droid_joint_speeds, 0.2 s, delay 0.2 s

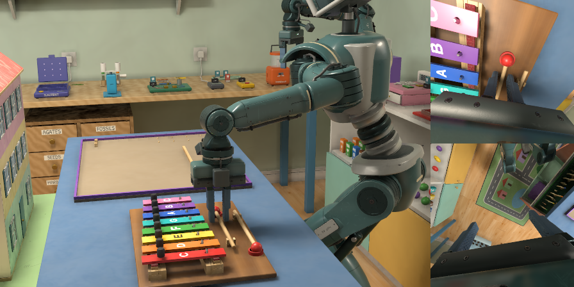R joints 138 59 -110 121 -59 97 -121, 339 -241 228, 0 0 -100, 0 100 0, 110. L joints 83 133 -96 84 -86 79 -94, 24 715 28, -3 4 -100, -71 -71 0, 20. Torso joints 249. Base. Camera -626 1671 505, 55 -80 -26, -83 -56 -2

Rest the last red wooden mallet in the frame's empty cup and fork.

[0.00, 0.00, 0.00, 0.01, -0.01, -0.01, 0.00, 0.00, -0.08, 0.07, 0.42, 0.04, 0.02, 0.37, -0.01, 0.82, 0.003, 0.000, 0.000, 0.00]
